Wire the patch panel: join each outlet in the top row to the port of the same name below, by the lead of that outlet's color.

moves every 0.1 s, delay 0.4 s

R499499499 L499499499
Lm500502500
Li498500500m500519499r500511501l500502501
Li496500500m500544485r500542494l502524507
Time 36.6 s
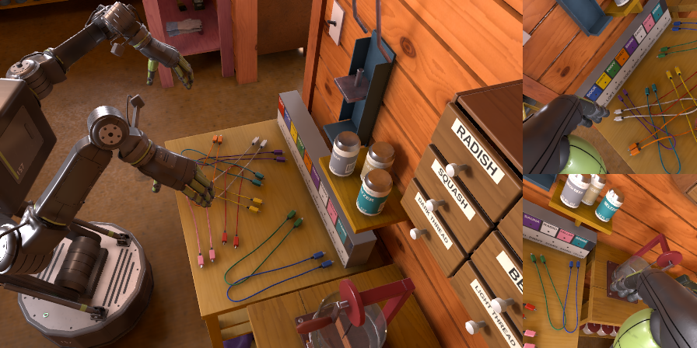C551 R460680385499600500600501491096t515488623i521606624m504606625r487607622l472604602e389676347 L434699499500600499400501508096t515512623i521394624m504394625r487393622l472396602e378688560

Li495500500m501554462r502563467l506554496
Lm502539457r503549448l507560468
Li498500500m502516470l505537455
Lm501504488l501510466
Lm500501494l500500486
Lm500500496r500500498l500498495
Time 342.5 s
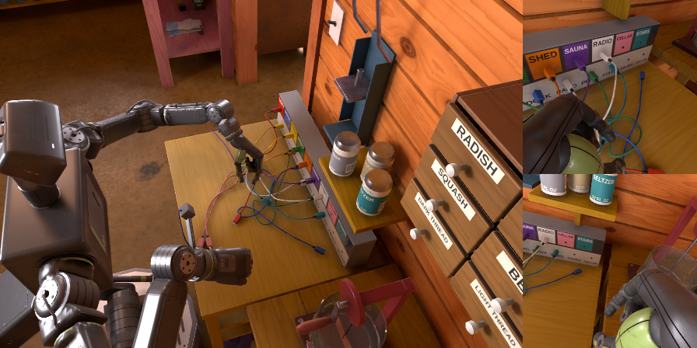C551 R488716362498593537600500505012t515528625i515565625m506544574r490541566l478539559e448694271 L493754451489576436401490506011t515472624i516435626m506457574r490460566l479461560e405740504

L497510492498513497500
L497508494498510497500
L497505496498507498500
L498502498
L499500500500501500500
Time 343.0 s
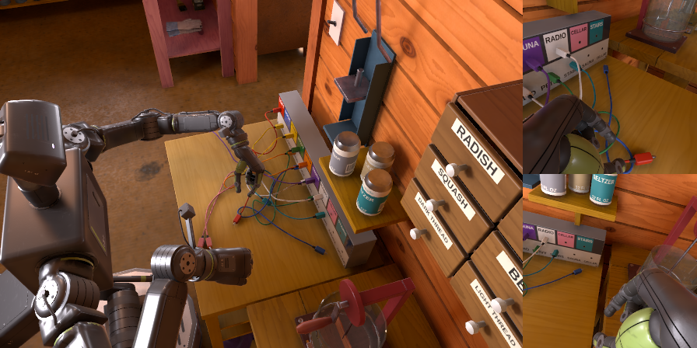C551 R488716362498593537600500505012t515528625i515565625m506544574r490541566l478539559e448694271 L491761445474575439407498537011t515472624i516435626m506457574r490460566l479461560e409745499

hold
hold
L497503496
L495506490
L493510486500499500500
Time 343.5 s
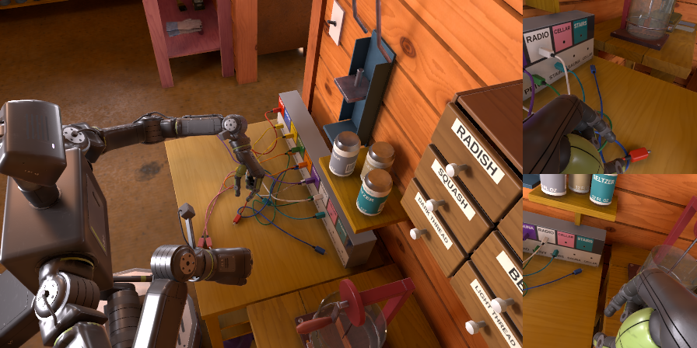C551 R488716362498593537600500505012t515528625i515565625m506544574r490541566l478539559e448694271 L490764444470574440411500545011t515472624i516435626m506457574r490460566l479461560e411747497

L492512485
L492514486
L493514488
L495514490
L496511493
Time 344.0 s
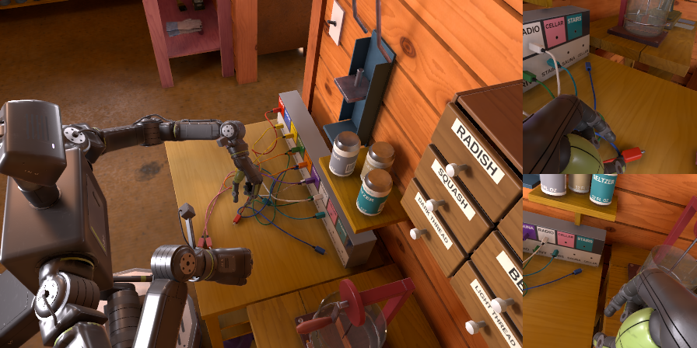C551 R488716362498593537600500505012t515528625i515565625m506544574r490541566l478539559e448694271 L488766440470574440410500545011t515472624i516435626m506457574r490460566l479461560e410749496

L497507497
L498504499e499499502
hold
hold
hold
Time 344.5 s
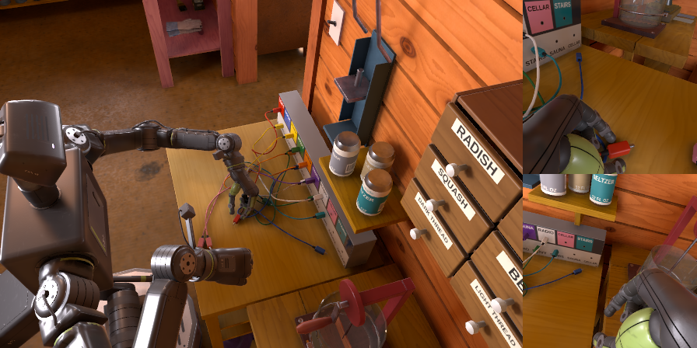C551 R488716362498593537600500505012t515528625i515565625m506544574r490541566l478539559e448694271 L485775434470574440410500544011t515472624i516435626m506457574r490460566l479461560e407753494

Lt500496500i500506500
hold
Lt500496500i500507499
Lt500496500i500507499
Lt501500500i500503500
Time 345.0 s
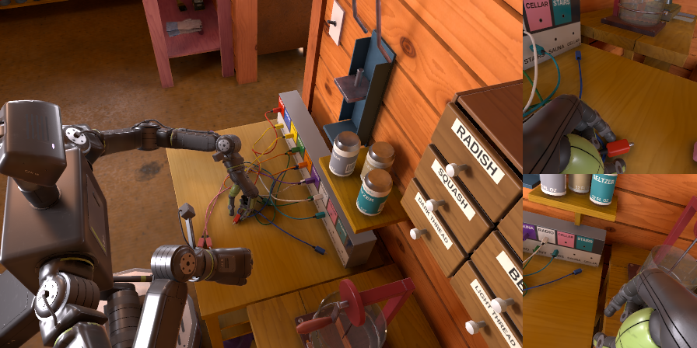C551 R488716362498593537600500505012t515528625i515565625m506544574r490541566l478539559e448694271 L485776434470574440410500544011t515471624i516435626m506457574r490460566l479461560e407753495

Lt501493498i501508498m500500499r500500499l500500499
Lt501487496i502514495m501500497r500500497l501500497
Lt501484495i503516494
Lm500500497r500500497l501499497
Lm500500497r500500497
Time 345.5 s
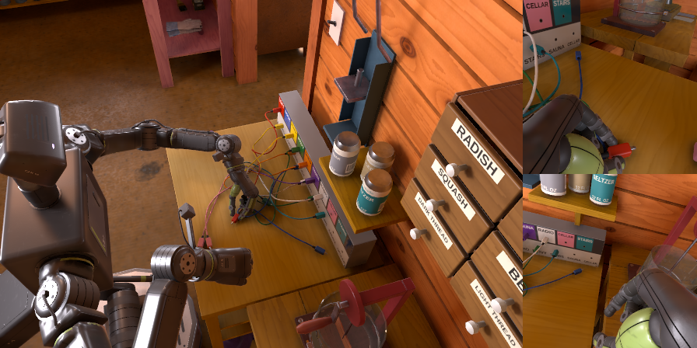C551 R488716362498593537600500505012t515528625i515565625m506544574r490541566l478539559e448694271 L485776434470574440410500544005t515469625i516441626m506456574r490460566l479461560e407753495

Lm500500497l500500498
Lm500500497r500500497l500500498
hold
Lm500500497r500499497l500499498
L499497500
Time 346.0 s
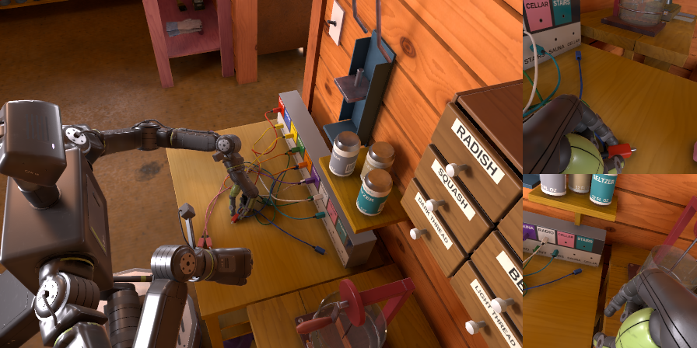C551 R488716362498593537600500505012t515528625i515565625m506544574r490541566l478539559e448694271 L485776434470574440410500544003t515467624i516442626m507456569r491460561l479460555e407753495

L499494500m500500497l500499498
L500490501m500500497r499499499
L501486503
L501484505
L501485506m500499499r500499499l500499499
L502489505
L501494503
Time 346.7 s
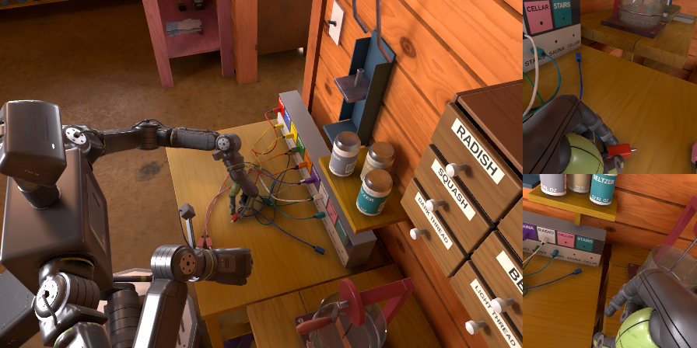C551 R488716362498593537600500505012t515528625i515565625m506544574r490541566l478539559e448694271 L485774434470574440410500544003t515467624i516442626m507456564r490459557l478459552e407752495

hold
hold
hold
L495497500502498499500t503478492i504522490m500500501l500501501
L490494500504496499500t504471488i505529486r500499500
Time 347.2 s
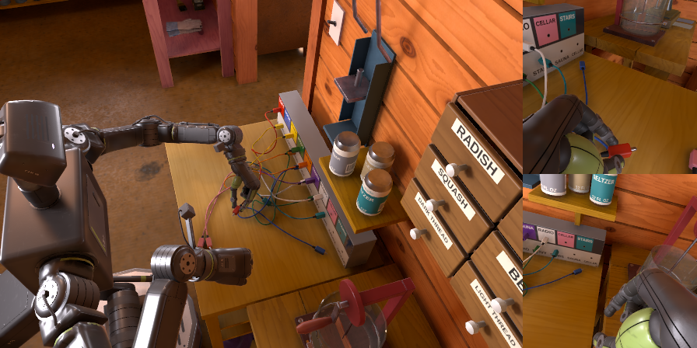C551 R488716362498593537600500505012t515528625i515565625m506544574r490541566l478539559e448694271 L487768436470574440410500544004t515467624i516442626m507455563r490458556l478458551e409750496

L484491500506493499500
L480489500509491498500t504471488i506529486l501500500
L476486501511490497500i506529485m500500499
L473484502512488498500
L471484503513487499500
